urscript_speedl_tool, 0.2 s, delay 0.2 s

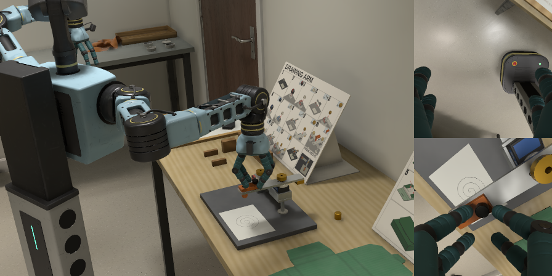R 70 687 1261, -2 100 -9, 97 0 -25, 20, tips 19 -18 131, 19 18 131, -19 18 131, -19 -18 131. L -526 540 2043, 0 100 0, 77 0 -64, 112, tips 19 66 131, 19 -66 131, -19 -66 131, -19 66 131. Base. Camera 830, -3 40 91, 100 8 0

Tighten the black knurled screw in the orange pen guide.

speedl(in_tool([0.009, 0.035, -0.002, -0.18, 0.01, -2.06]), a=5) # right
rq_move(210) # right
set_thumb([0.000, 0.000, 0.000]) # right
set_index([0.000, 0.000, 0.000]) # right
set_middle([0.000, 0.000, 0.000]) # right
set_ring([0.000, 0.000, 0.000]) # right
speedl(in_tool([0.000, 0.000, 0.000, 0.00, 0.00, 0.00]), a=5) # left
rq_move(0) # left
set_thumb([0.000, 0.000, 0.000]) # left
set_index([0.000, 0.000, 0.000]) # left
set_middle([0.000, 0.000, 0.000]) # left
set_ring([0.000, 0.000, 0.000]) # left
set_base([0.000, 0.000, 0.00])
